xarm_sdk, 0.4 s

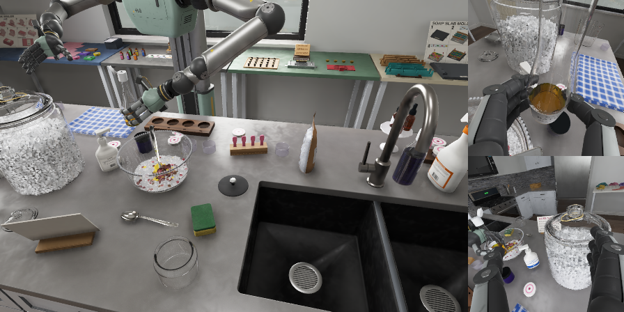R 549 -135 1268, 67 70 -24, 71 -70 -7, 126, tips 0 -76 145, 23 74 146, 0 74 147, -23 74 147. L 511 174 1113, 44 -78 -45, -86 -50 2, 42, tips 0 32 145, 23 -21 146, 0 -27 146, -23 -30 146. Base. Camera 1113 936 1597, -69 -38 -62, -47 88 -3
right.set_servo_cartesian([548.7, -134.9, 1268.1, -163.9, -75.5, 29.8])
right.set_gripper_position(850)
right.move_thumb(0.0, -75.6, 144.9)
right.move_index(23.0, 74.0, 146.5)
right.move_middle(0.0, 74.1, 146.8)
right.move_ring(-23.0, 74.1, 146.7)
left.set_servo_cartesian([511.2, 173.9, 1113.2, 177.2, -63.0, -57.4])
left.set_gripper_position(283)
left.move_thumb(0.0, 32.3, 144.6)
left.move_index(23.0, -20.8, 146.0)
left.move_middle(0.0, -27.4, 145.9)
left.move_ring(-23.0, -29.9, 145.5)
base.move(0.0, 0.0, 0.0)

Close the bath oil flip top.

right.set_servo_cartesian([559.6, -226.0, 1225.4, -176.4, -73.8, 38.3])
right.move_thumb(0.0, -76.5, 145.1)
right.move_index(23.0, 73.7, 146.6)
right.move_middle(0.0, 73.6, 146.7)
right.move_ring(-23.0, 73.7, 146.9)
left.set_servo_cartesian([487.7, 74.3, 1114.8, 178.1, -62.8, -58.2])
left.set_gripper_position(186)
left.move_thumb(0.0, 2.1, 133.8)
left.move_index(23.0, -10.9, 143.0)
left.move_middle(0.0, -9.4, 140.2)
left.move_ring(-23.0, -12.6, 140.6)
base.move(0.2, -0.1, 0.0)
